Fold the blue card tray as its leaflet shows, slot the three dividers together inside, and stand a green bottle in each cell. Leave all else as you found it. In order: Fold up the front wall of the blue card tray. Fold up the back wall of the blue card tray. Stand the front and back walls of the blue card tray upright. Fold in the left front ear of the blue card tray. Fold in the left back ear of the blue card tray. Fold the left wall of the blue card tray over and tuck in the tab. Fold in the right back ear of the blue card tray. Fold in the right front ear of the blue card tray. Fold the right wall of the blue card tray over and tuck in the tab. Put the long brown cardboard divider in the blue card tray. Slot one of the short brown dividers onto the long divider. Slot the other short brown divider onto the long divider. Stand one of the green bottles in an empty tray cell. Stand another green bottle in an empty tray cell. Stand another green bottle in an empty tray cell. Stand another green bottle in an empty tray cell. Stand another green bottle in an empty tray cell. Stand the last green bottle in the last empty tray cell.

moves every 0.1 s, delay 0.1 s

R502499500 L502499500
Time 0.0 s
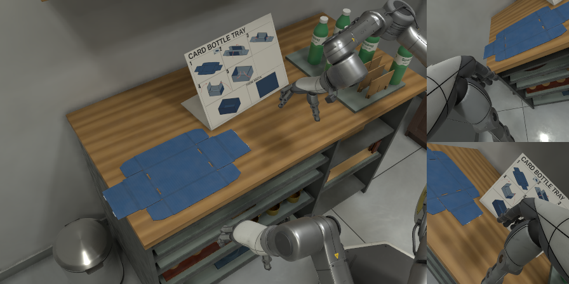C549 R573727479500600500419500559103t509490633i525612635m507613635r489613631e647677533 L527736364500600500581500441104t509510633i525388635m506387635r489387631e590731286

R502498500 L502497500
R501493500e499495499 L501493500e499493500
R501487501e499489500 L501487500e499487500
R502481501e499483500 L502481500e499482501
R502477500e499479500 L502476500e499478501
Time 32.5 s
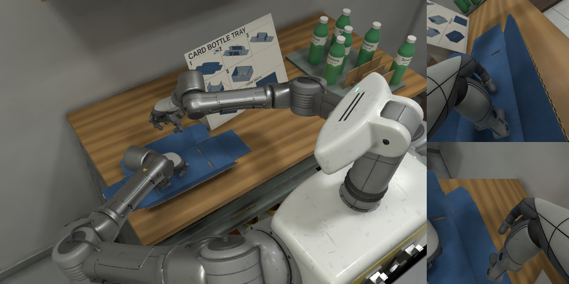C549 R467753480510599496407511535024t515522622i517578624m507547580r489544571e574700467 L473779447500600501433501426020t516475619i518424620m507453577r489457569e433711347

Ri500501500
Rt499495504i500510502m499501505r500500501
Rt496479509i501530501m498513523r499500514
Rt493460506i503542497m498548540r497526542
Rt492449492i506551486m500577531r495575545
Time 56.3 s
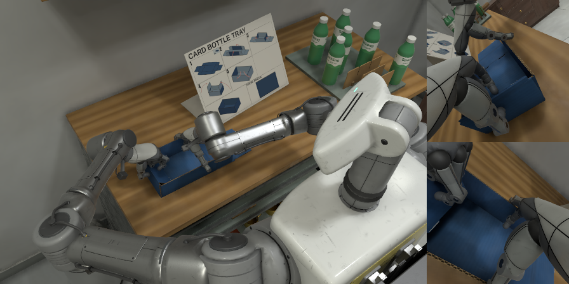C549 R488767463508599488447514584103t506467621i527650609m506608636r481649612e586716463 L456767447508600506416510446011t516471621i519433619m507453576r489456568e427696349

L502498500498500503500t503473491i501508500m500500497r500500497
L502497499498500502500t503473490i501508500
L501497499499500502500t503472489i501509499m500500497r500499497
L501498499499500502500t503474488i501510496m500500497r500499497
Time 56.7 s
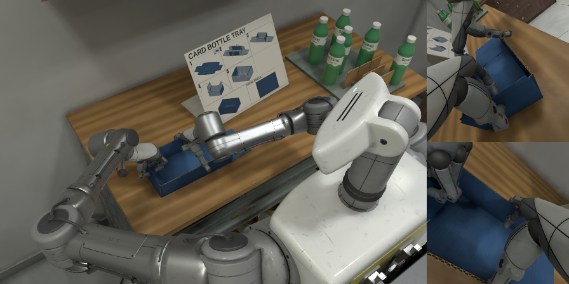C549 R488767463508599488447514584103t506467621i527650609m506608636r481649611e586716463 L456767446504600503416505446006t517466622i520437620m507452573r489456565e426694350

L501498499t503475488m500500497
L501498500t503476488m500500497r500499498
L500498500t503477488i502512494m500500497
L500498500t502477488m500499498r500499499
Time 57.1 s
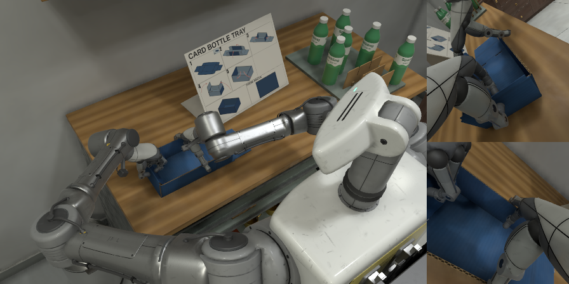C549 R488767463508599488447514584103t506467621i527650609m506608636r481649611e586716463 L455766446503600502416503446004t517464622i519435621m507452569r489455561e426694350

L500498500t503474487i503516493r500499499
L499498500t503474488
Lt503474487i503517493
L500498500t503476487
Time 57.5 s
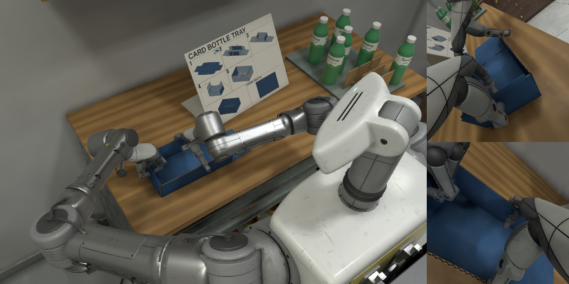C549 R488767463508599488447514584103t506467621i527650609m506608636r481649612e586716463 L455766445503600502416503446003t518462622i519434622m507451568r489454560e426694350

L501499500t503476487
Lt503477487i502519491
Lt503477487
Lt503477487i503518491
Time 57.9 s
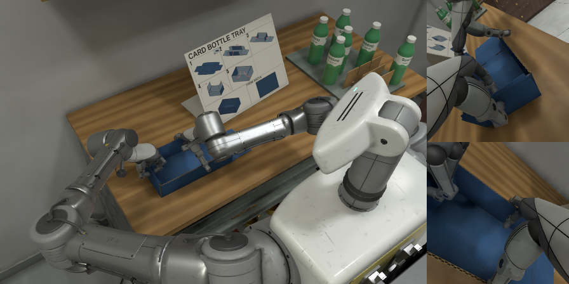C549 R488767463508599488447514584103t506467621i527650609m506608636r481649611e586716463 L455766445503600502416504446002t518461622i519434623m507451568r489454560e426694349

Lt503476487
Lt503476487
L501500500t503477487
L501502499499501501500t503477487
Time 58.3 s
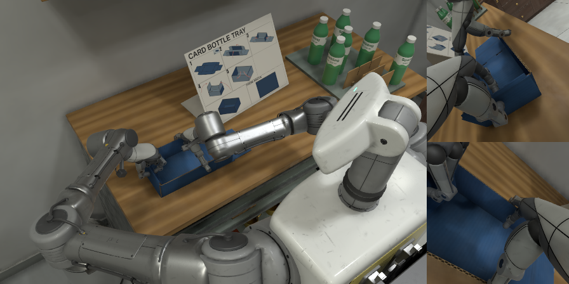C549 R488767463508599488447514584103t506467621i527650609m506608636r481649611e586716463 L454766445503600502416504445002t518460622i521434623m507451568r489454560e426693349

L501504499498501502500t503477488
L502506500496501505500t503477488
L503507500495501508500t503478488
L503508500494501510500t503478489
